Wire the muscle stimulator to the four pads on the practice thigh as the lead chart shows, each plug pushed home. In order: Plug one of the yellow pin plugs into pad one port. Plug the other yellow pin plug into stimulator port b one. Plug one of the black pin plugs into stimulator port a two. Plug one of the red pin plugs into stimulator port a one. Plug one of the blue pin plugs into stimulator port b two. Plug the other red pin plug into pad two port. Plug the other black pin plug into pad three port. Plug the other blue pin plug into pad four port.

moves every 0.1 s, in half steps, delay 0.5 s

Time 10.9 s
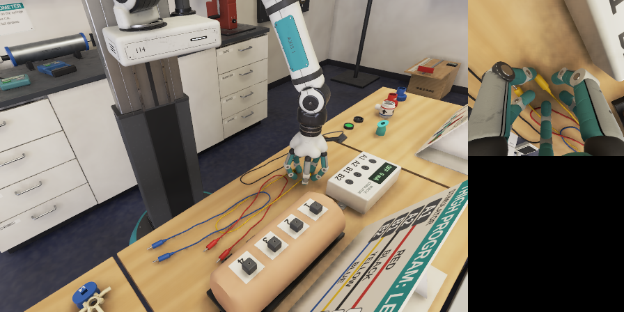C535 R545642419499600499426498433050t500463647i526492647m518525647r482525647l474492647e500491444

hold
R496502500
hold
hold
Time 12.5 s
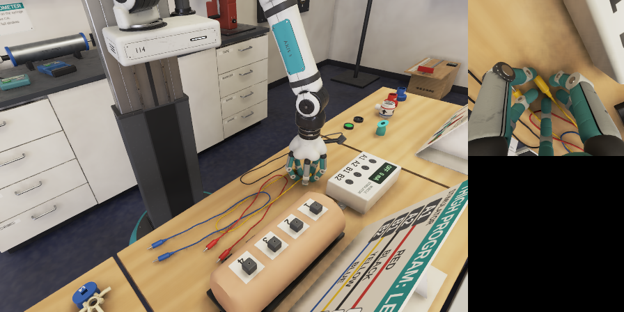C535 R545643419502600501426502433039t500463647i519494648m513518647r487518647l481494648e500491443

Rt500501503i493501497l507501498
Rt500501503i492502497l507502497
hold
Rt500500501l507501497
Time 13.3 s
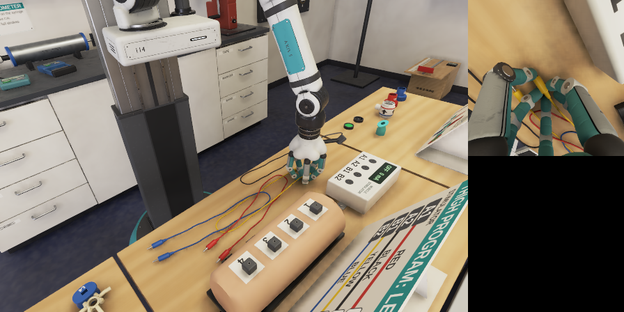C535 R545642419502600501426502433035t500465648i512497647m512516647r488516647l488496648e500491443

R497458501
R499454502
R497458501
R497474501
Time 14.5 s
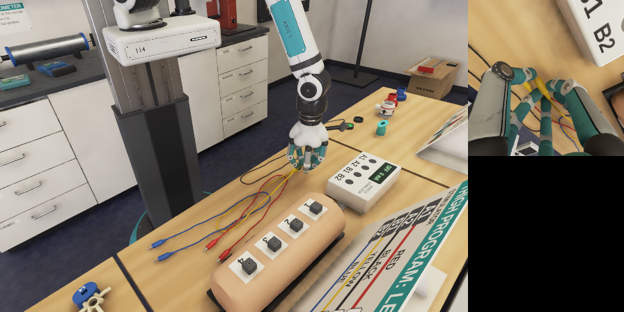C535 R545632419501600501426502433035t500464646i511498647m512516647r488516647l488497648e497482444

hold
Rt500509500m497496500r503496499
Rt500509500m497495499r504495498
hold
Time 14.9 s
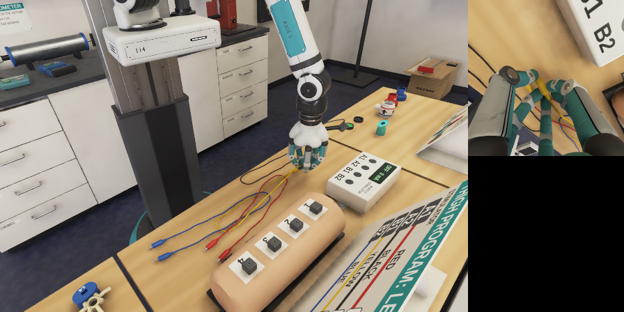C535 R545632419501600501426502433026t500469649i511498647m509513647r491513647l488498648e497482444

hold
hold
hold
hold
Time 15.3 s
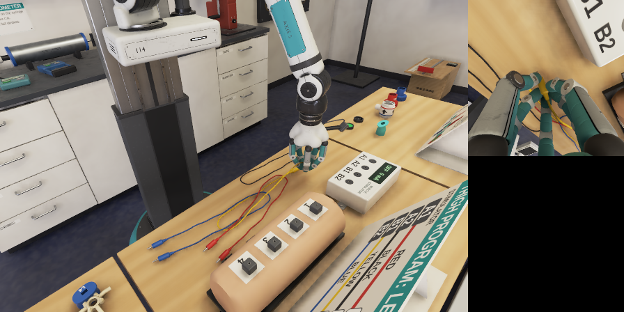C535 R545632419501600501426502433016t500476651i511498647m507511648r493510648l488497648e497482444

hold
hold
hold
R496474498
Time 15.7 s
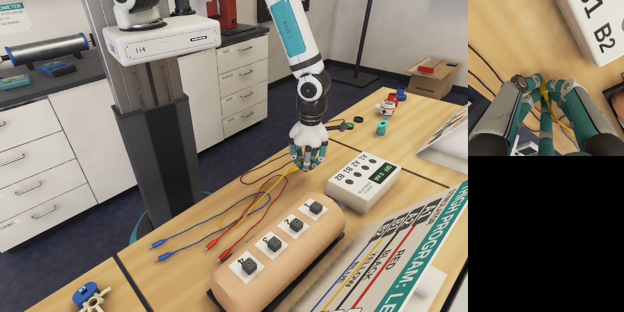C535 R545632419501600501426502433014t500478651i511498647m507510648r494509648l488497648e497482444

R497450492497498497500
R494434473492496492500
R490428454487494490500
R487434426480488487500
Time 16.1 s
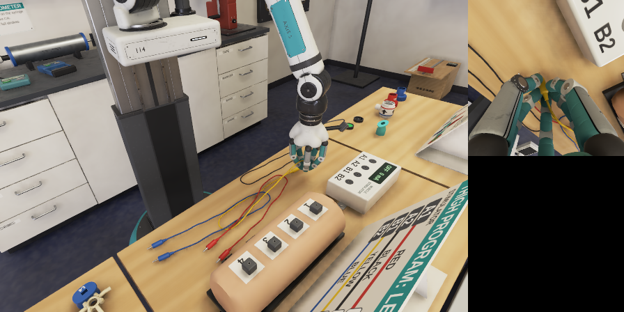C535 R544631419501600501426502433014t500478651i511498647m507510648r494509648l488497648e497482444

R485444406475482487500
R484448399475476491500
R485448397477472498500
R485450397476472509500
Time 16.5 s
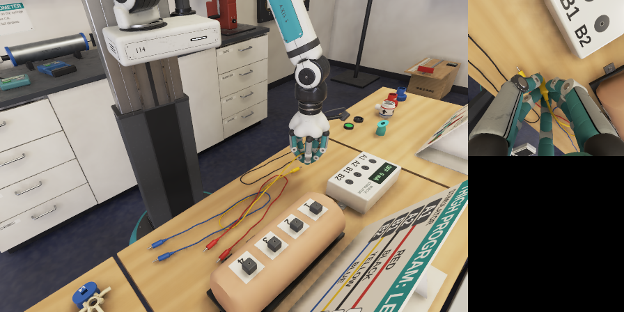C535 R544619413506600495428501430014t500478651i511498647m507510648r494509648l488497648e491471445

R487450398479476517500
R490454406482482525500
R489460416486488531500
R491478437489494530500
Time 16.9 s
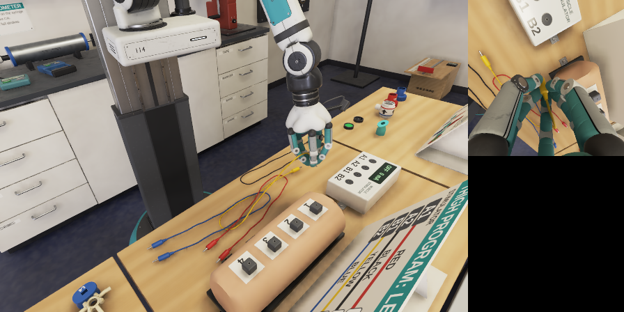C535 R541606388515596478444490418014t500478651i511497647m507510648r494509647l488497648e483464440

R494496454493498525500
R496516474494500517500
R497528488496502509500
R497520497
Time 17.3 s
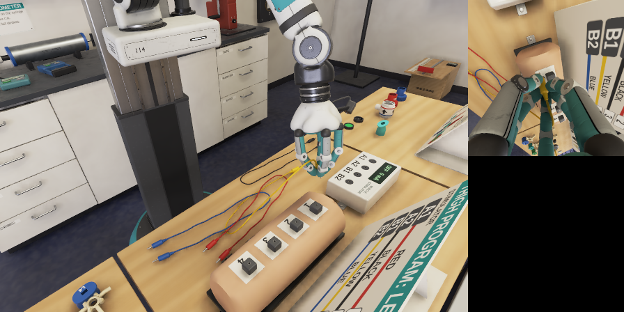C535 R538597367499595468459471414014t500478651i511497647m507510648r494509647l488497648e482466436

hold
R497498501
hold
R497500501
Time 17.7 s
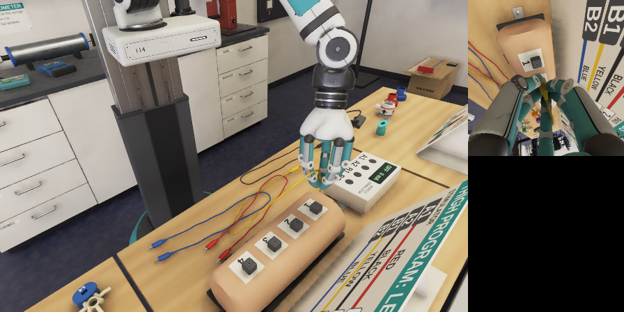C535 R537600362489593466462464415014t500478651i511497647m507510648r494509647l488497648e485474433

R496510500503500499500
R496520500
R496520500503500499500
R496514500503500497500
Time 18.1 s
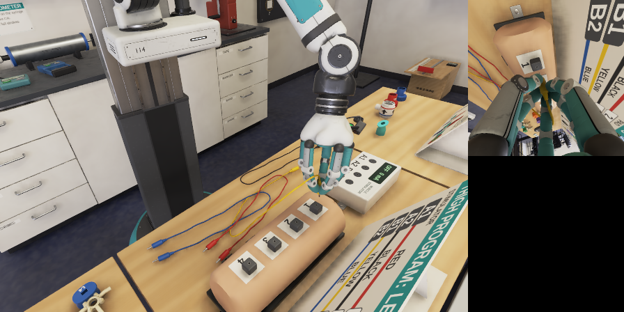C535 R537601362489593465462464415014t500478651i511497647m507510648r494509647l488497648e486475433

R496510500
R497508501
R497506501
R497506501
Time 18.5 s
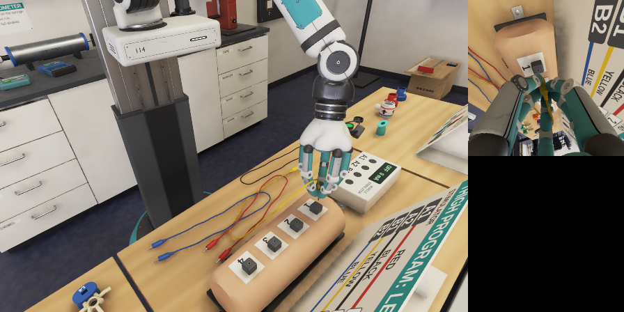C535 R537606362489594467462466414014t500478651i511497647m507510648r494509647l488497648e486478432

R496508500m496495497r503496498
R496508500
R496510500
R495512502t500503499m497495497
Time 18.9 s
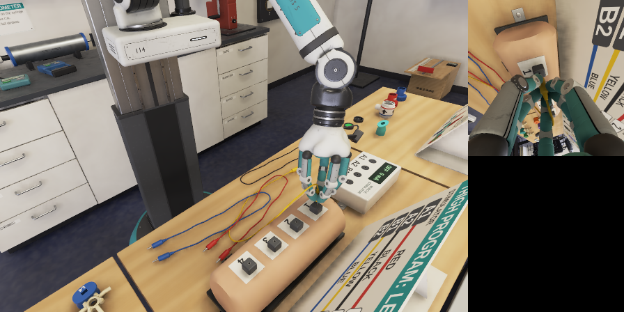C535 R537607362490594468462467414014t500478651i511498647m507510648r494509647l488497648e486479431

hold
R496506500t500501500r504494496l508500496
hold
hold
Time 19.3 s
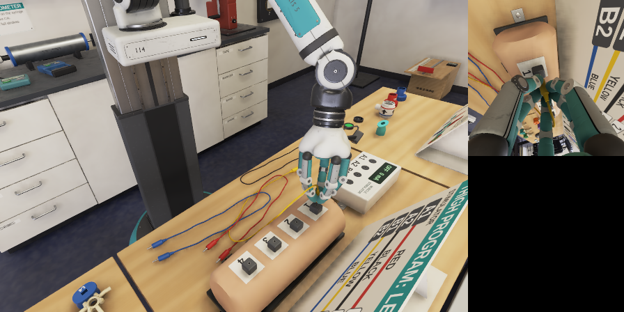C535 R537608362490594468462467414013t500480650i511498647m507510648r494509648l487497648e487480431

R496498500r503495497
R496490500r506492495
R496484500r505494495
R495478502t500506498r503496497
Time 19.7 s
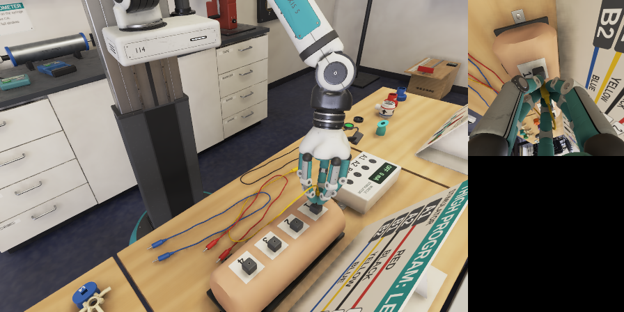C535 R537609362490594468462467414012t500480651i511497647m507509648r494509648l487497648e487480431

R495480502t500509496i493502496r503497498l507502496
R497482501t500510496
hold
hold
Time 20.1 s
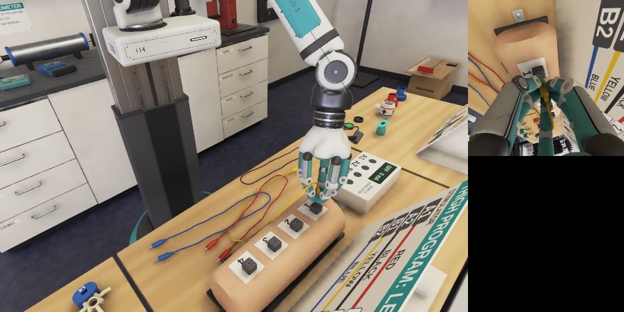C535 R537607361490594468462467414012t500479651i511496647m507509648r494507647l487496648e486479431

hold
hold
R498506499502500505500
R498516499505500509500
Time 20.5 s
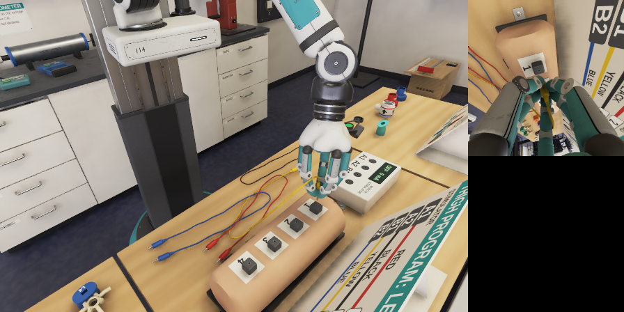C535 R537604362490594468462467414010t500483650i511497647m507509648r494508648l487497648e486477432

R497516501506500507500
R497512501502500505500
R498506499501500503500
R497506501
R497506501
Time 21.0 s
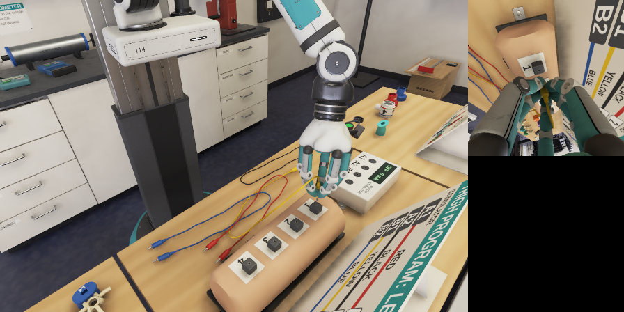C535 R537605362487594469463467413010t500483650i511497647m507509648r494509648l487497648e487480431

R497506501
R497508501
R496510500r502496498
R496512500
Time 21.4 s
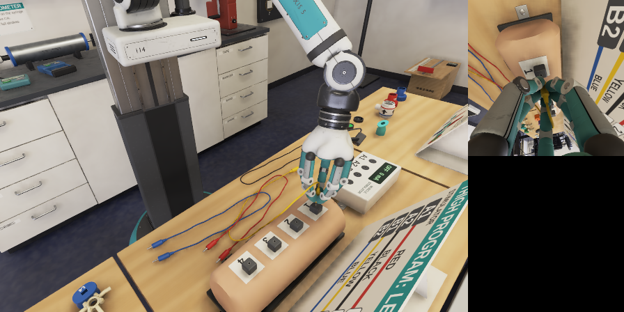C535 R537608361484594471464467413010t500483650i511497647m507509648r494509648l487497648e488483431

R496512500t500505498
Rr505492495
R493510501r505491494
Rt500503498i492501496
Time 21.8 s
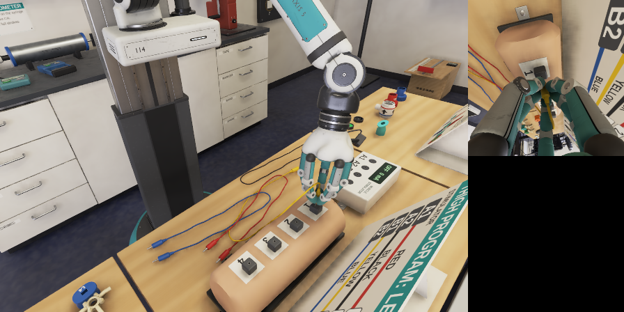C535 R537609362484594471464467413010t500484649i511498646m507509648r494509648l487498648e488484430

hold
hold
R493502501
R493494501
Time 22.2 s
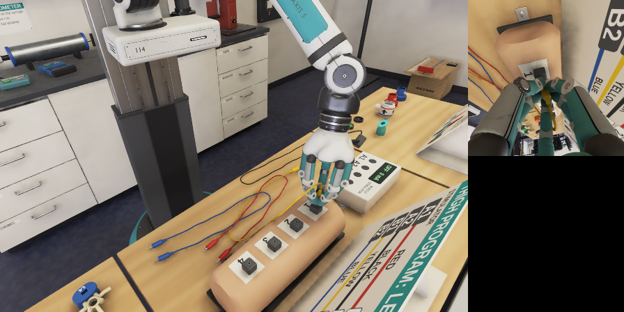C535 R538609362485595471464467413009t500485649i511498646m507510648r494509648l487498647e488484430

R494486499
R496480500
R497480501
R497484501
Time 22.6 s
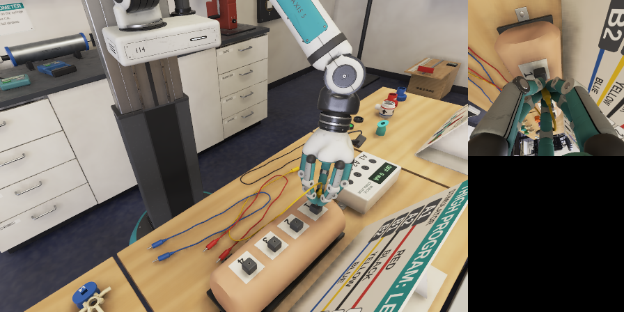C535 R537609362484595471464468413009t500485648i511498646m507509648r494509647l487498647e488484430

R497490501
hold
hold
R497502501509500489500
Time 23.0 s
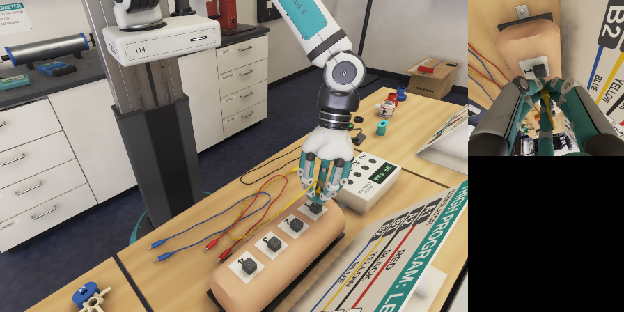C535 R537607361484595471464467413009t500484649i511497647m507509648r494508647l487497648e487481431

R497508503516500479500
R494510499520500476500
R496510500517500477500
R497508501510500487500
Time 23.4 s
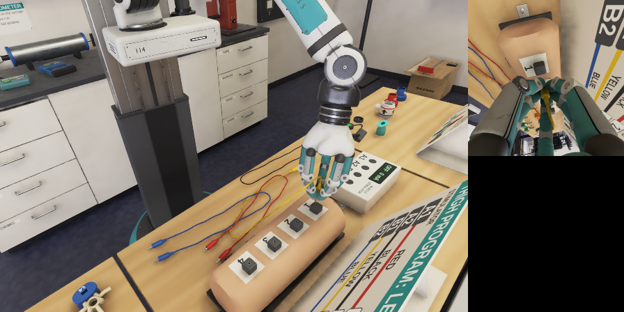C535 R537605361484594471464467413009t500484649i511497647m507509648r494508647l487497648e487481431

R497506501
R497506501501500498500
R497506501
R496506500
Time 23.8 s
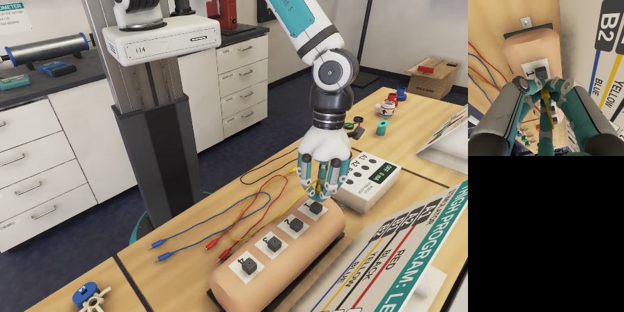C535 R537608362498598482460483410009t500484649i511497647m507509648r494508647l487497648e483479427

R497508501
R497510501
R497512503
hold
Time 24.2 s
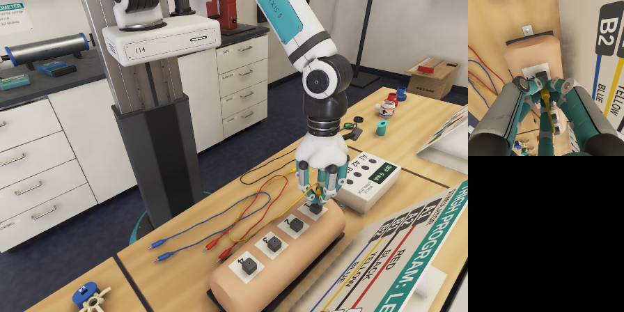C535 R537609362502599485459487410009t500484649i511497647m507509648r494508647l487497648e482480426

hold
hold
R495502502
R495496502
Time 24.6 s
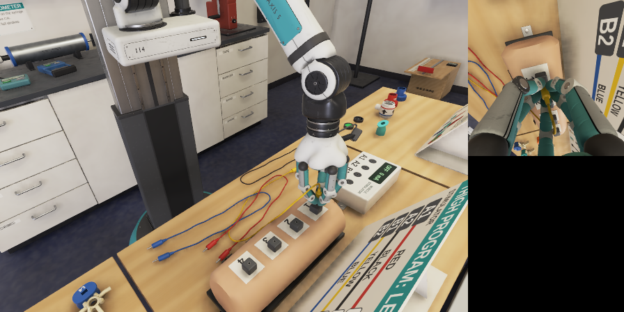C535 R538610362502599485459487410009t500485648i511497646m507509648r494508647l487498647e482481426

R497488501
R497480501
R497480503
R497484501
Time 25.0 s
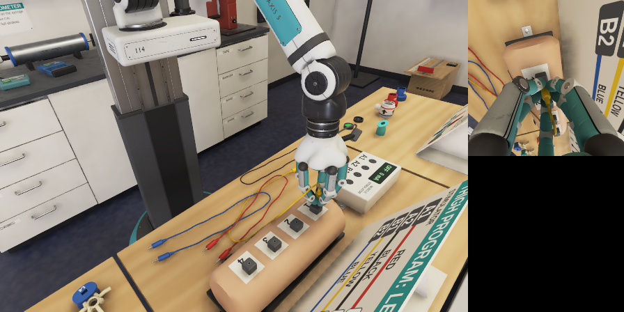C535 R537610362502599485459488409009t500485648i511497647m507509648r494508647l487498647e482480426

R498488499
hold
hold
hold
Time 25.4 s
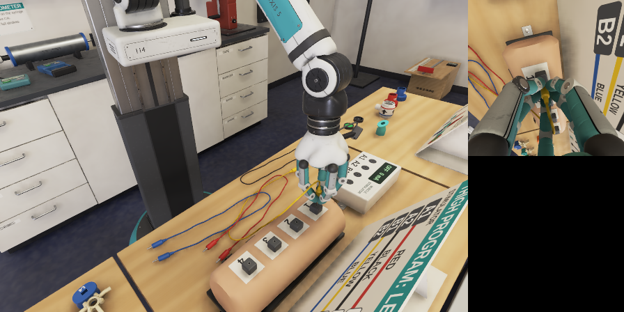C535 R537607362502599485459487409009t500484649i511497647m507509648r494508647l487497648e482478427

R497504501499500502500
R496510500
R497510501499500502500
R497508501
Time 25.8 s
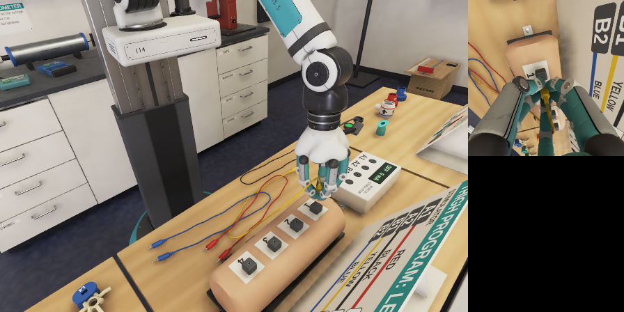C535 R537606362502599485459487409009t500484649i511497647m507509648r494508647l487497648e481478427

R497508503
R496506500
R496504500
R497504501
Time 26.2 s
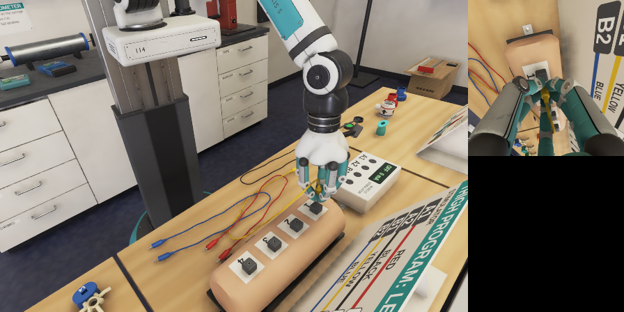C535 R537608362501599485460486410009t500484649i511497647m507509648r494508647l487497648e482479427

R497506501
R497506501
R497506501
R497506501
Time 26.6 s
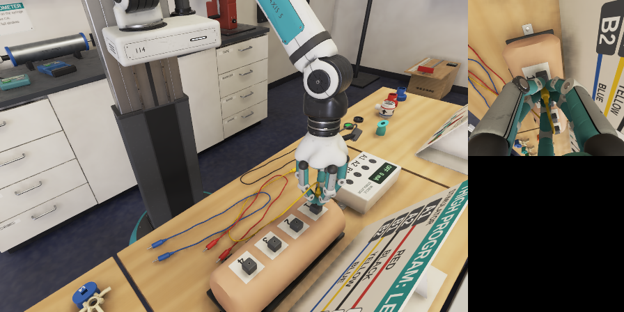C535 R537610362501599485460486410009t500484649i511497647m507509648r494508647l487497648e483480426

hold
hold
hold
hold
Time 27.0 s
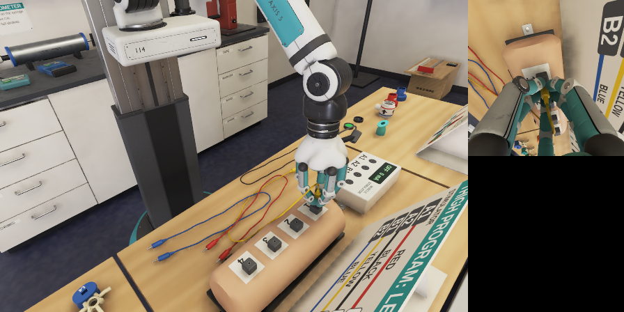C535 R537611362501599485460486410009t500484649i511497647m507509648r494508647l487497648e483481426

R497504501
R497506501
R497506501
R497508503
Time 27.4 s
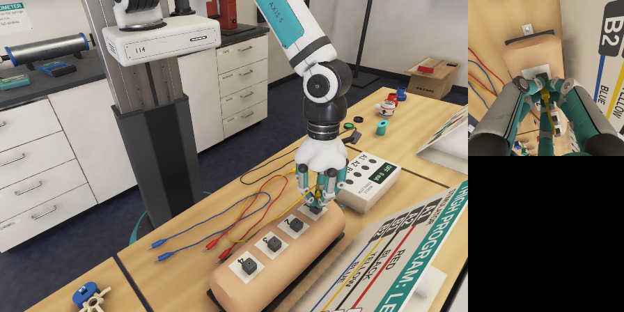C535 R537611362501599485460486410009t500484649i511497647m507509648r494508647l487497648e483481426

R495508502
R495510502
R494510499
R496510498
